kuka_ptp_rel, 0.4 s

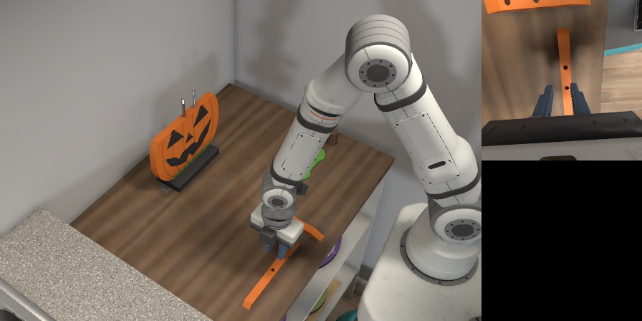R joints -20 27 137 -1 16 -63, 392 118 64, 0 -1 -100, -99 11 0, 28. Torso joints 506. Base. Camera 106 820 1168, 32 -60 -73, -88 -48 0

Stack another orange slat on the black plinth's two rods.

PTP_REL {A1 -0.92, A2 1.59, A3 0.70, A4 -0.07, A5 -2.28, A6 0.99}
